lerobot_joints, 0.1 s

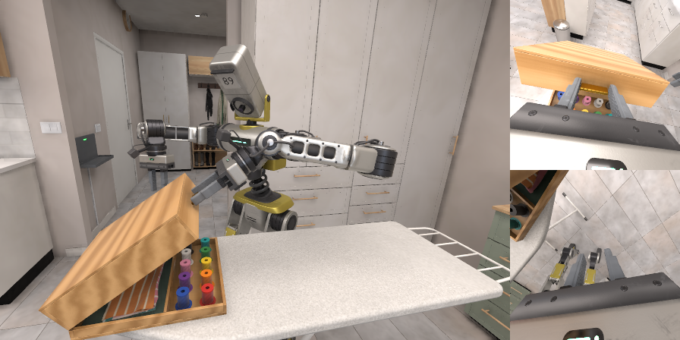R joints 93 40 -83 112 94 -93 50, 404 -117 1023, 5 7 -100, 38 -92 -4, 35. L joints 93 77 -83 125 84 -45 16, 476 208 1106, 65 -49 -58, -60 -80 0, 50. Torso joints 421. Base. Camera 789 643 1310, -74 -62 -26, -64 77 2
{"right_j1.pos": 93.2, "right_j2.pos": 39.8, "right_j3.pos": -82.8, "right_j4.pos": 112.3, "right_j5.pos": 94.2, "right_j6.pos": -93.2, "right_j7.pos": 50.4, "right_grip.pos": 32, "left_j1.pos": 93.3, "left_j2.pos": 77.5, "left_j3.pos": -82.5, "left_j4.pos": 125.0, "left_j5.pos": 83.7, "left_j6.pos": -44.7, "left_j7.pos": 15.6, "left_grip.pos": 45, "t1.pos": 421.4, "forward.pos": 0.0, "left.pos": 0.0, "turn_left.pos": 0.0}

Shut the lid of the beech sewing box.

{"right_j1.pos": 93.3, "right_j2.pos": 39.9, "right_j3.pos": -82.8, "right_j4.pos": 112.5, "right_j5.pos": 94.2, "right_j6.pos": -93.2, "right_j7.pos": 50.5, "right_grip.pos": 32, "left_j1.pos": 90.9, "left_j2.pos": 81.5, "left_j3.pos": -83.4, "left_j4.pos": 127.6, "left_j5.pos": 83.6, "left_j6.pos": -42.0, "left_j7.pos": 13.5, "left_grip.pos": 38, "t1.pos": 421.5, "forward.pos": 0.0, "left.pos": 0.0, "turn_left.pos": 0.0}
